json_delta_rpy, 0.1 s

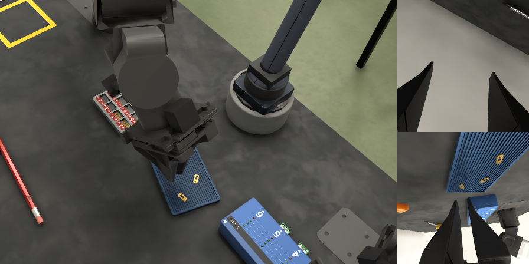R 199 20 897, -4 61 -79, -100 -7 0, 13. L 285 269 997, 84 -31 -44, 17 92 -35, 75. Camera 437 245 1457, -45 -36 -82, -73 67 10

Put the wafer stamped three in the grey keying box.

{"right": {"position": {"x": -1.6, "y": 4.1, "z": -8.0}, "rotation": {"roll": 1.1, "pitch": 0.5, "yaw": 0.6}}}
